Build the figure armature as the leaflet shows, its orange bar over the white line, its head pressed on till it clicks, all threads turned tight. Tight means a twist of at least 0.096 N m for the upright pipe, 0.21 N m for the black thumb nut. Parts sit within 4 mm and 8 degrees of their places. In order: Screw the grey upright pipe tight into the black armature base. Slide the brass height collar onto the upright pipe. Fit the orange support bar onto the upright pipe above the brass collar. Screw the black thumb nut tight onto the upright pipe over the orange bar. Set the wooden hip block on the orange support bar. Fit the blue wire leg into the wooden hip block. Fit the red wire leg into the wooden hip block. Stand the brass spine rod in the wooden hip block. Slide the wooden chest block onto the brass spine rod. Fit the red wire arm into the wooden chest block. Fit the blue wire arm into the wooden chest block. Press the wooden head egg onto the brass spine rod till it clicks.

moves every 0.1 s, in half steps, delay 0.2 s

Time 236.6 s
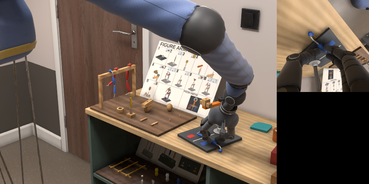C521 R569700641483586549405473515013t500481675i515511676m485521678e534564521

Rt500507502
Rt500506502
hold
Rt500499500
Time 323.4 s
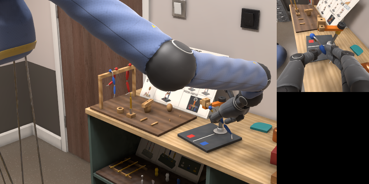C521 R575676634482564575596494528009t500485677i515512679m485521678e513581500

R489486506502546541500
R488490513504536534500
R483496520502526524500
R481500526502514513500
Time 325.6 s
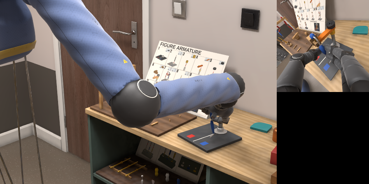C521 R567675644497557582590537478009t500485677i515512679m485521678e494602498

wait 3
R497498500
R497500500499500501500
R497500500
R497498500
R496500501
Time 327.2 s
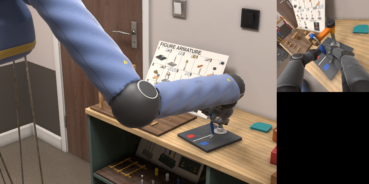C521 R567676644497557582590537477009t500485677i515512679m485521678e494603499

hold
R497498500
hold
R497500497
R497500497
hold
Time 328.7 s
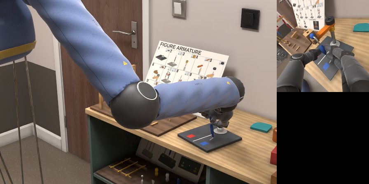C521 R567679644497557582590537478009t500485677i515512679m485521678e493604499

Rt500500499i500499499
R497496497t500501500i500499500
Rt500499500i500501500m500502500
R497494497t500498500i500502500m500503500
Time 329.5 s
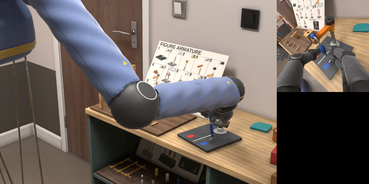C521 R567678644497557582590537477017t500481678i515516680m485525678e493604499

R490436473i500501499m500495500
R482424469i500499500m500495500
R478426465i500499500
R475436468e491466461
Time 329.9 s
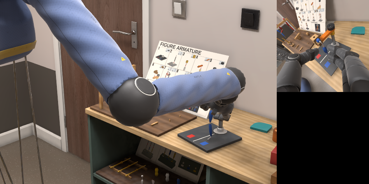C521 R566668639497558582590537477023t500477677i515522678m485524678e493600494

R478456474
R483474481
R488490489
hold
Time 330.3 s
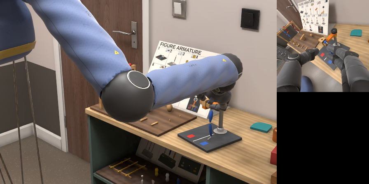C521 R562657633497558582590537477022t500477676i515521678m485521678e490593485

hold
hold
hold
B501505500
B502515500
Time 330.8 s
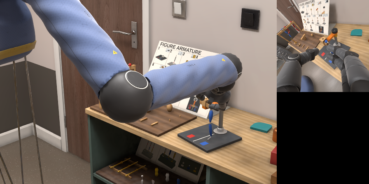C521 R561656632497557582590537477022t500477676i515521678m485521678e488592484

B503526500
B505537500
B506546500
B507554500
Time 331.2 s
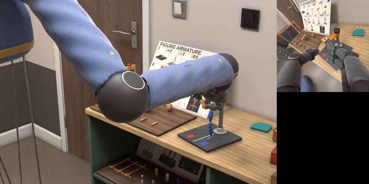C521 R557657636496557582590538478022t500477676i515521678m485521678e484592488

B508561501
B509566501
B509569500
B510570500
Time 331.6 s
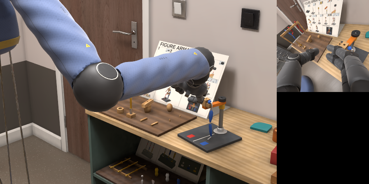C521 R541656652497557582590537478022t500477676i515521678m485521678e469592504

B510569501
R499496499 B509566501
B508561500
B507555500
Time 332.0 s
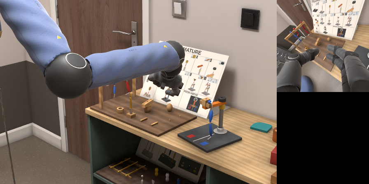C521 R518656675496558582590537478022t500477676i515521678m485521678e444592529

B506547500
B505538500
B504527501
B502516501
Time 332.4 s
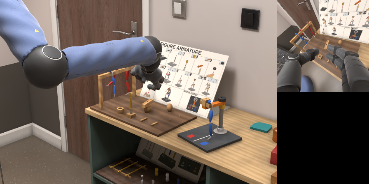C521 R504656689497558582590537478022t500477676i515521678m485521678e432592541

hold
hold
hold
hold
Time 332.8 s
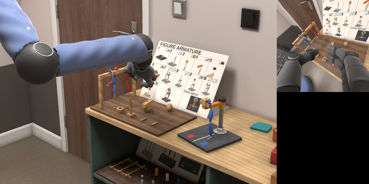C521 R499656695496558582590537478022t500477676i515521678m485521678e427592546

hold
R486484520491486472500t500501500i500499500m500499500
R481476534482472447500
R480470544478464437500
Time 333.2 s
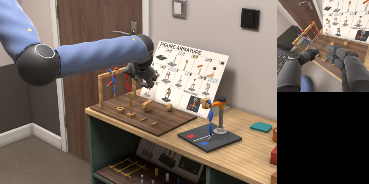C521 R499656695497558581591536478022t500477676i515521678m485521678e428591546

R480472544476462438500
R477474544475460440500
R477476544473458444500e574432530
R478482543474458450500
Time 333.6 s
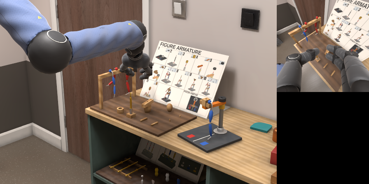C521 R495652703504569572600496498020t500478676i515520678m485520678e437582547

R481484540475460454500
R482490536477464458500e542492546
R484490531477466464500e532510547
R484494529478468468500e528516552
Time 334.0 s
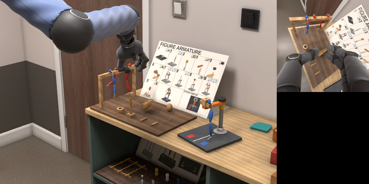C521 R492649712512578561587463531020t500478676i515520678m485520678e452570555

R485492530477468469500
R485496530477468472500
R486494531477468472500
R486496531477466472500
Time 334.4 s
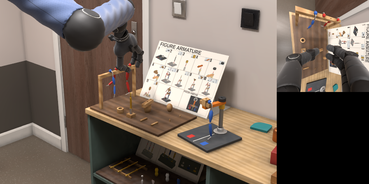C521 R489649718519584551565450557020t500478676i515520678m485520678e458573566

R484496531474464472500
R482496533471464472500
R482496536470462471500
R484496537468460472500
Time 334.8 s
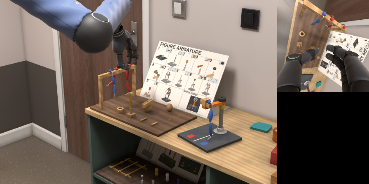C521 R487649724524587542538451579020t500478676i515520678m485520678e463579579

R484496534468462475500
R486496529473470482500e523508580
R488496521479478488500e531480560
R490496516483482489500e538454547
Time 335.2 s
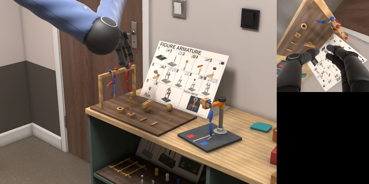C521 R485649731531590532504465594020t500478676i515520678m485520678e468585598

R489496514484482490500e539444543
R490496516484482490500e538440542
R490496516483482492500e536442543
R490496516484482493500e532442545
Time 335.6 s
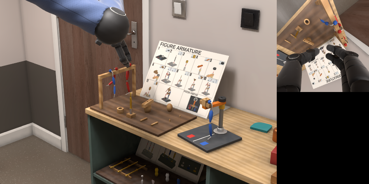C521 R483649735535590525487479597020t500478676i515520678m485520678e475578610

R490496516484482493500e531442543
R490496516484480493500e526442548
R490496516484482493500e525442549
R489496514484482493500e521444553
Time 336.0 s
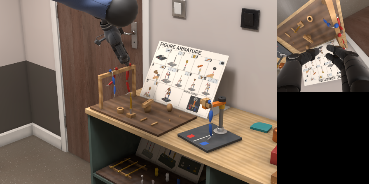C521 R482649738538591519473491596020t500478676i515520678m485520678e482566620

R490496516483480492500e519444555
R489496517481480493500e517442563
R490496519481480493500e514440566
R490496519480480492500e513442568
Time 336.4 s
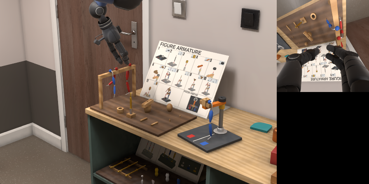C521 R481649742541590514458505590020t500478676i515520678m485520678e488551635

R489496517480480492500e507444573
R486496520477476492500e503440583
R486496526472470492500e496430602
R485496530466466492500e490430615
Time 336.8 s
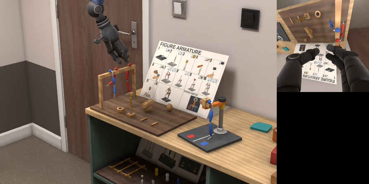C521 R480649745544590509447518583020t500478676i515520678m485520678e490541647

R484496534462464491500e479428632
R481498537456460491500e469430642
R481498543452454492500
R481498543449454493500
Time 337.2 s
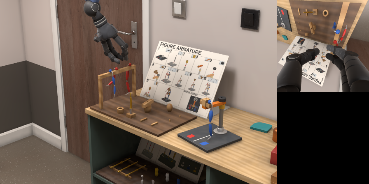C521 R478649751548588499431538562020t500478676i515520678m485520678e488526670

R480502541448456494500e430442651
R480502544446454495500e420448653
R478508546443454498500e414472642
R478516546441454501500e408492633
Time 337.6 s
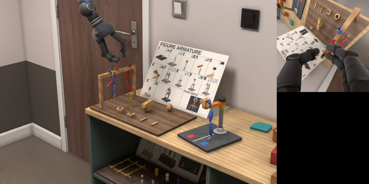C521 R475650759555583486420556519020t500478676i515520678m485520678e477514701

R478530546439456503500e399516631
R478536546438456504500e392530624
R480538547439458505500
R481550537442462508500e394564598
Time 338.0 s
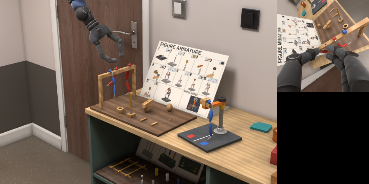C521 R472654768561574472421553468020t500478676i515520678m485520678e458511729

R489544531451468508500e403558581
R498542520463474506500
R503538506476482505500
R511524497489490503500
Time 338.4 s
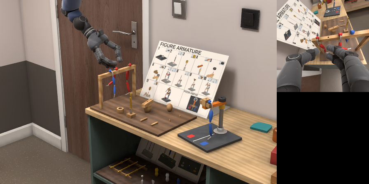C521 R470662776566564461433527431020t500478676i515520678m485520678e437520750

R510516493e506530494
hold
R499500499500500500500
hold
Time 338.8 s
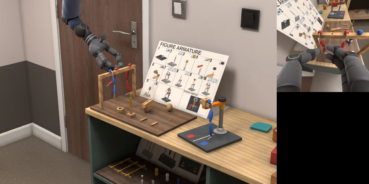C521 R472669777568561459438517423020t500478676i515520678m485520678e433527752

hold
R499496499
hold
hold
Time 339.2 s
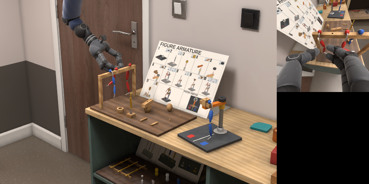C521 R472669777567562459438516423020t500478676i515520678m485520678e434528752

hold
hold
hold
R511508491
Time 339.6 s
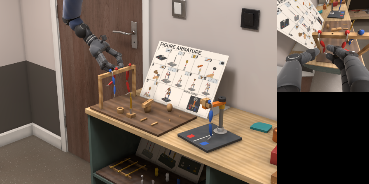C521 R472669776567562459438516423020t500478676i515520678m485520678e434528752

R526522481500502497500
R533528477e515542484
R528524480499502499500e515542484
R524516484499500499500e511536488
R515514487
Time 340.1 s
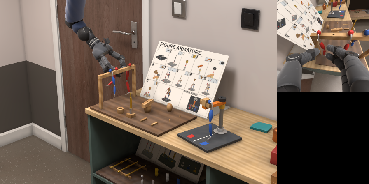C521 R476673774568561458438517424020t500478676i515520678m485520678e436532750

R508506491500500497500
R504502496
hold
R499498499
